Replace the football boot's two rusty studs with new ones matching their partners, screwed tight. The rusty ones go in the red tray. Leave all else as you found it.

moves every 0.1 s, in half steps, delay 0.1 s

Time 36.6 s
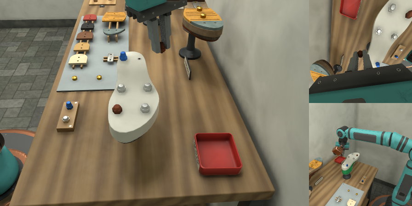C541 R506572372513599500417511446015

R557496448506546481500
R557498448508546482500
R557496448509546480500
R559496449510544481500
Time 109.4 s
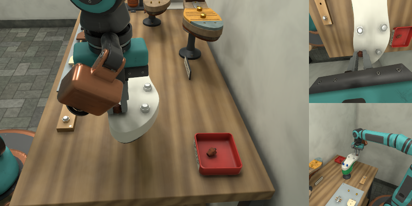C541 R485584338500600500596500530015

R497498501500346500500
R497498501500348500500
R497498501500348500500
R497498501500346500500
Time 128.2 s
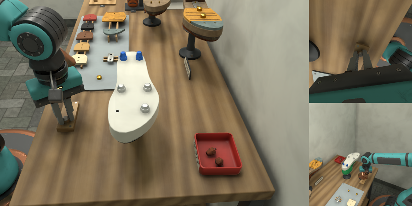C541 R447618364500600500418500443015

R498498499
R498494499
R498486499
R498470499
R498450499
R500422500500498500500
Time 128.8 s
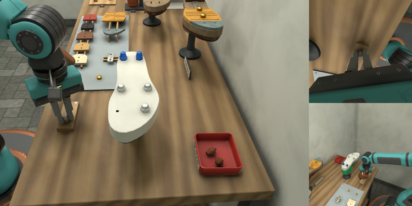C541 R447617364500600500418500443015

R500396500500494500500
R498374499499492502500
R498362499499490502500
R507358494500488500500
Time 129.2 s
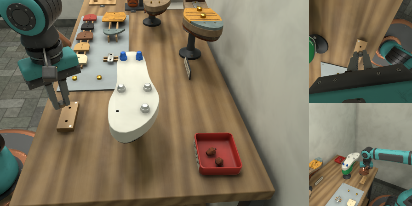C541 R447606364500600500419500442015

R519362486500486500500
R538378471500486500500
R560400456499486502500
R585432438499486502500
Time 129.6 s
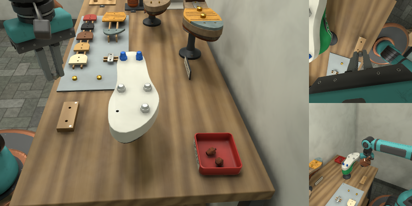C541 R449581363500600500423500436015

R603460426499486502500
R615482418500486500500
R616494417500488500500
R608500420498490499500
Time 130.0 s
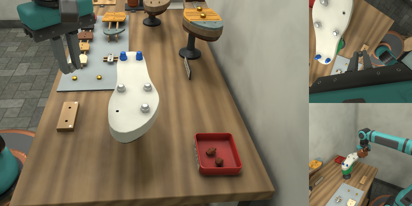C541 R463573353499600500428500430015

R596504428498492499500
R576510443
R557514459
R534518475
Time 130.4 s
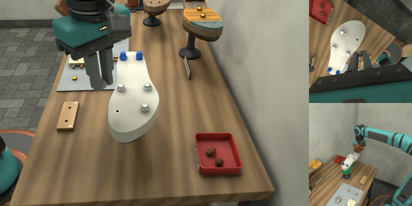C541 R480573341499600500432500427015

R517518485
R507512494
hold
hold
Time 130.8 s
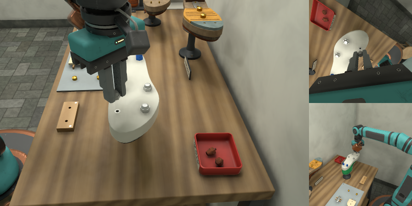C541 R484576338500600500432500427015

hold
hold
R497510501
R498520499501498498500
R500528500
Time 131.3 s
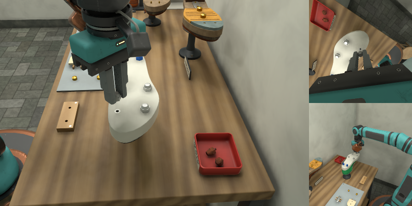C541 R485577338500600500432500427015

R500530500
R499526502
R497522501
R497514501
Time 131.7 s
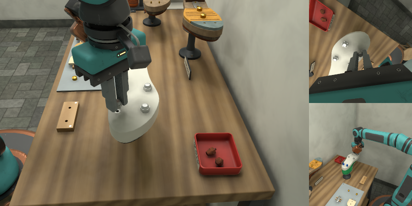C541 R485582337500600500433500426015

R497508501
hold
R497502501
hold
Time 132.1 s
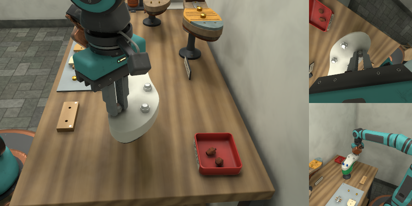C541 R485584337500600500433500426015

hold
R497502501500528500500
R497504501500558500500
R497504501500596500500
R497504501500624500500
R497504501500642500500
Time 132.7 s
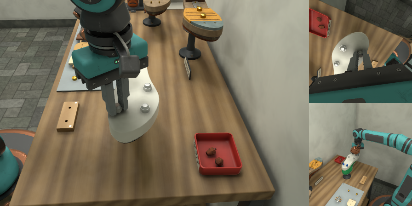C541 R485584337500600500417500444015

R499504502500652500500
R499504502500654500500
R499504502501654498500
R499504502501654498500
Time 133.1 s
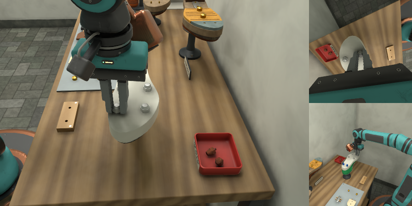C541 R485584337500600500400500508015

R500504500501654498500
R500504500501656498500
R502504501500656500500
R502504501498656499500
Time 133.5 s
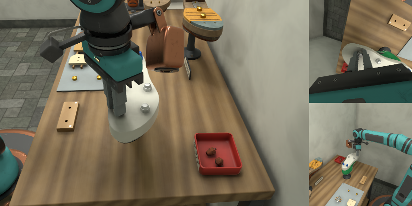C541 R484584337500600500447499585015

R502504501498656499500
R503504499498654499500
R503504499498654499500
R503504499498654499500
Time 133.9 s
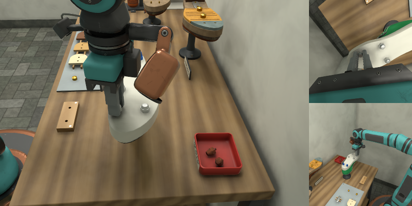C541 R484584338500600501528500596015

R501504498498656499500
R501504498498656499500
R501504498498656499500
R501504498498656499500
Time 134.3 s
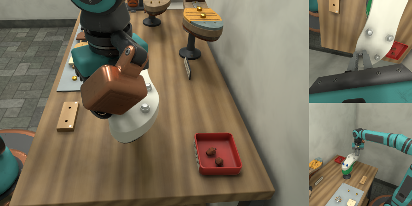C541 R484584338500600501590500544015

R501504498498654499500
R499502497498654499500
R499502497500652500500
R499502497500642500500
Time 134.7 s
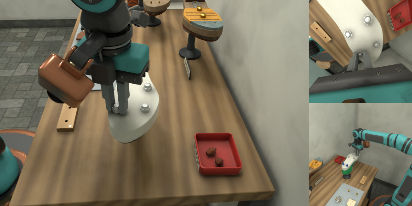C541 R485584338500600500593500462015

R499502497500628500500
R499502497500604500500
R499502497500580500500
R498502499500550500500
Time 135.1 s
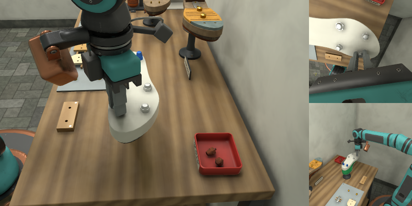C541 R485584338500600500545500411015

hold
hold
hold
hold
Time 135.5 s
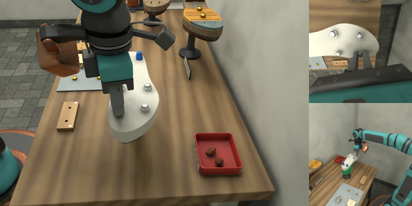C541 R485584338500600500525500403015

hold
R498502499500500500510
R498502499500500500509
hold
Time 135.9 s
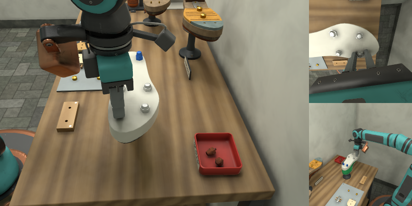C541 R485584338500600500525500403025

hold
R497498501498476499500
R497496501498432499500
R497496501500388500500
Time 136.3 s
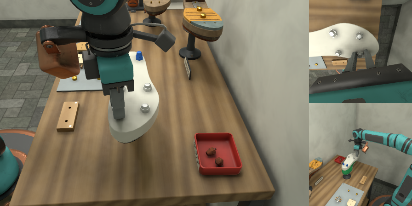C541 R485584338500600500530500405024

R497494501500362500500
R497496501500350500500
R497496501500348500500
R497496501500346500500
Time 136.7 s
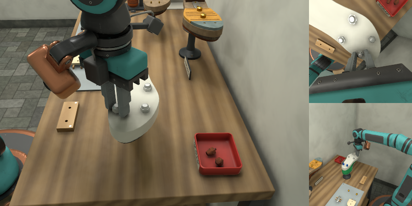C541 R485584338500600500586500448024

R497498501500346500500
R497498501498346499500
R497498501498346499500
R497498501498346499500
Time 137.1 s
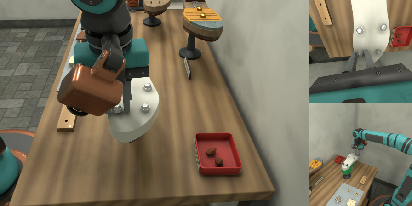C541 R485584338500600500596500529024

R497498501500346500500
R498498499500346500500
R498498499500346500500
R498496499500346500500
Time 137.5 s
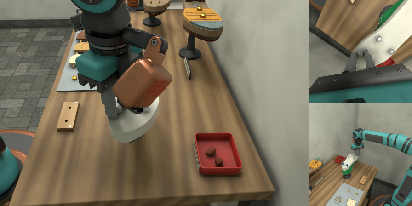C541 R485584338500600500543500590024

R497498501500348500500
R497498501500348500500
R497498501500346500500
R497498501500346500500
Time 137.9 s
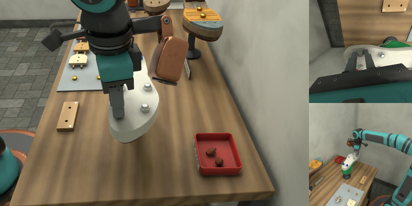C541 R485584338500600500462500592024

R497498501500346500500
R498498499500346500500
R498498499500346500500
R500498500499346502500
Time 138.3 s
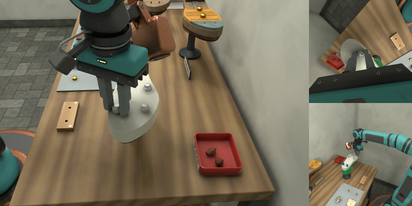C541 R484584338500600500410501543024

R499498502499346502500
R499498502499358502500
R497498501502380501500
R497496501502414501500
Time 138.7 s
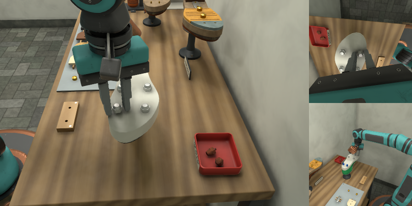C541 R485584338500600500411500455024

R498498499500450500500
hold
hold
R497498501500498500476
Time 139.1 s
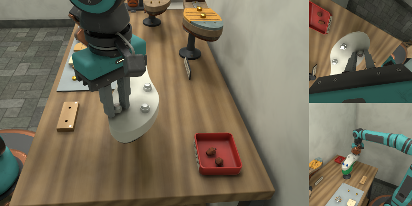C541 R485584338500600500428500431024

hold
hold
hold
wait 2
R497496501500546500500
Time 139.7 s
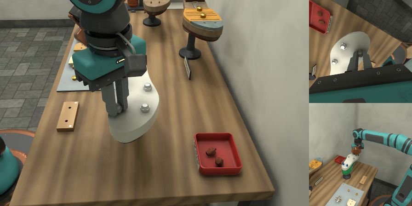C541 R485584338500600500428500430015

R497496501500592500500
R497496501500632500500
R497496501500648500500
R497496501501652498500
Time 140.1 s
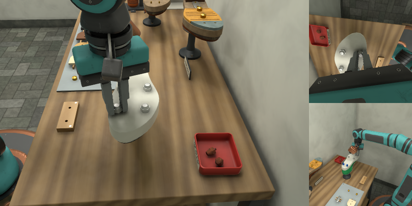C541 R485584338500600500405500470015

R497496501501654498500
R497496501501654498500
R497496501501654498500
R497496501501654498500
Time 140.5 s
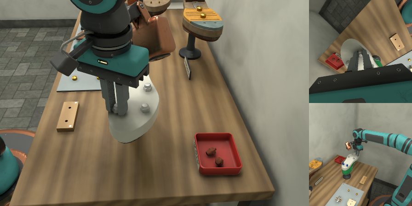C541 R485584338500600500414500551015

R497496501500654500500
R497496501500654500500
R497496501500654500500
R497496501498654499500
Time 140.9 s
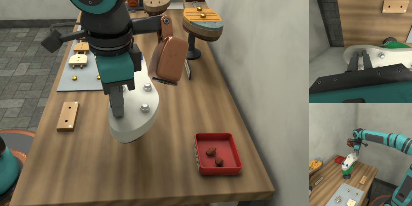C541 R485584338500600500480500598015

R497496501500654500500
R497496501500652500500
R497496501500652500500
R497496501498654499500
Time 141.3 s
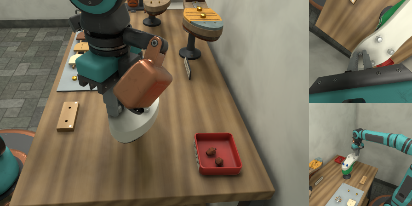C541 R485584338500600500559500581015

R498496499500654500500
R498496499500654500500
R498496499500654500500
R498496499500654500500
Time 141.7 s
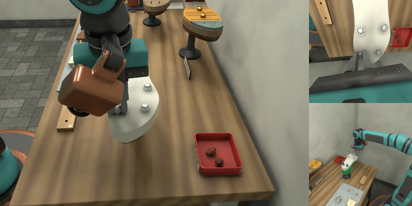C541 R485584338500600500599500510015

R497496501500654500500
R497496501500654500500
R497496501500650500500
R497496501500632500500
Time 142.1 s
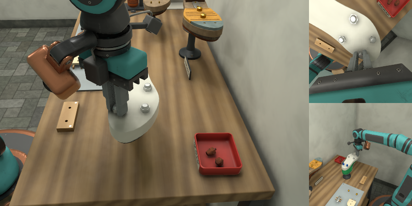C541 R485584338500600500574500433015

R497496501500606500510
R497496501500568500509
R498496499500536500500
hold
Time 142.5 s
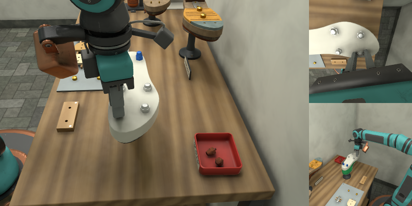C541 R484584338500600500528500404024

hold
hold
hold
R499500502500454500500
R499500502500406500500
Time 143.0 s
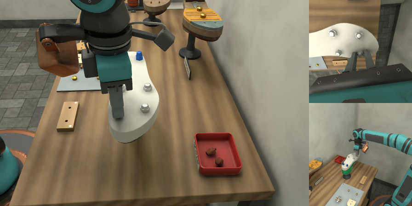C541 R485584337500600500524500403024

R499500502500368500500
R497498501500352500500
R497498501500348500500
R497498501500346500500
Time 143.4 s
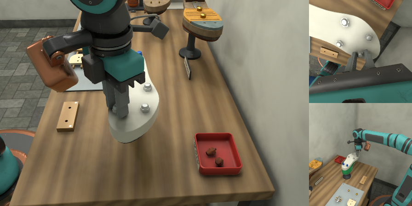C541 R485584338500600500573500432024

R497498501500346500500
R497498501498346499500
R497498501498346499500
R497498501498346499500
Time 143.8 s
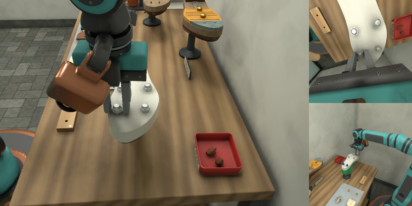C541 R485584338500600500600500508024

R497498501500346500500
R498498499500346500500
R498498499500346500500
R498498499500348500500
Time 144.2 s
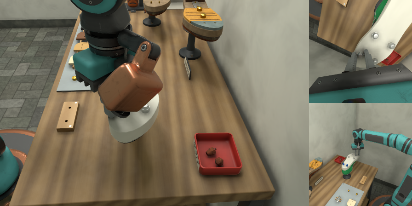C541 R485584338500600500560500580024

R497498501500348500500
R497496501500346500500
R497496501500346500500
R499498502500346500500
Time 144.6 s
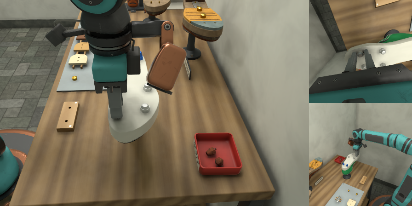C541 R485584338500600500482500598024

R499498502500346500500
R500498500500346500500
R498498499500346500500
R498498499500346500500
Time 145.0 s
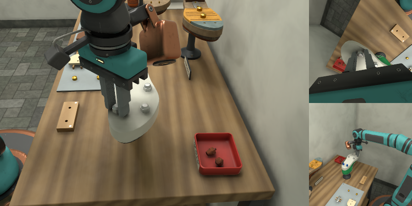C541 R485584338500600500415500552024

R497498501499346502500
R497498501499350502500
R497498501499368502500
R498498499500394500500
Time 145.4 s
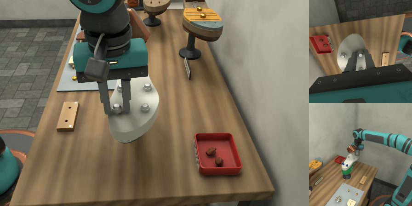C541 R485584338500600500404500472024

R498498499500432500500
hold
hold
R499498502500496500476
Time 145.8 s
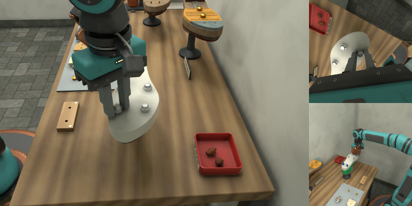C541 R485584338501600500427500431024

hold
hold
hold
hold
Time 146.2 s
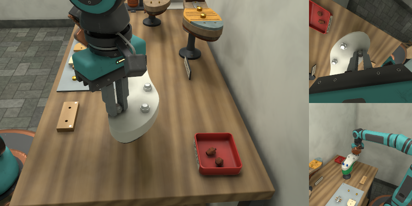C541 R485584338500600500429500430015

hold
R497498501500548500500
R497498501500594500500
R497498501500632500500
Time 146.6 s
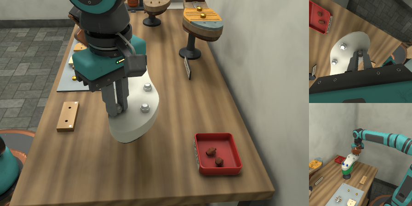C541 R485584338500600500426500433015

R497498501500646500500
R497498501501652498500
R497498501501654498500
R497498501501654498500
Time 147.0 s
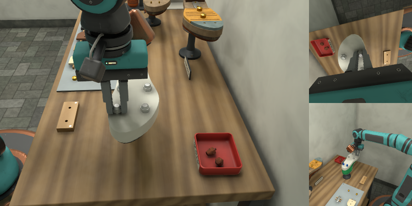C541 R485584338500600500400500501015

R497498501501654498500
R497498501501654498500
R497498501500654500500
R497498501500654500500
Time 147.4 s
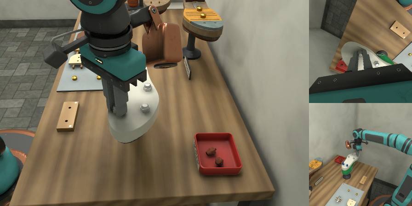C541 R485584338500600500434500575015

R497496501500654500500
R497496501498654499500
R497496501500654500500
R497496501500652500500
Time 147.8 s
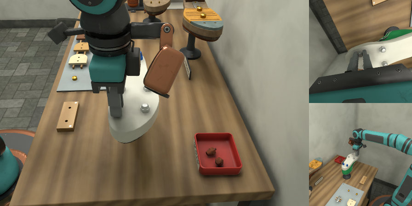C541 R485584338500600500511500599015

R497496501500652500500
R497496501500654500500
R497496501500654500500
R497496501500654500500
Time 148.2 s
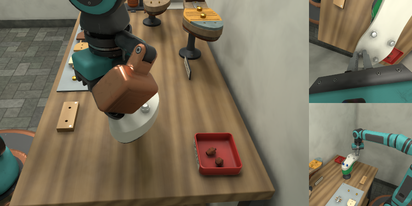C541 R485584338500600500581500559015

R497496501500654500500
R497496501500654500500
R497496501500654500500
R497496501500654500500
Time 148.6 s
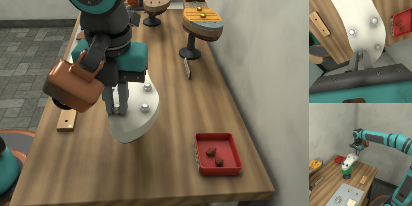C541 R485584338500600500598500479015

R497496501500650500500
R497496501500632500500
R497496501501606498510
R497496501501568498509
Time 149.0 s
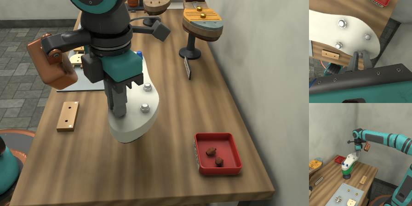C541 R485584338500600499552500415015

hold
R500498500502514501500
hold
hold
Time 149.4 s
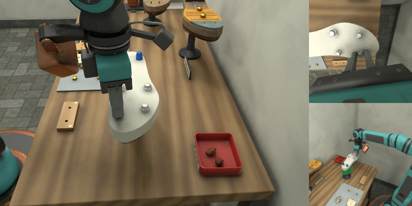C541 R484584338500600500525500403024

R497498501
hold
hold
R497498501498454499500
R497500501498406499500
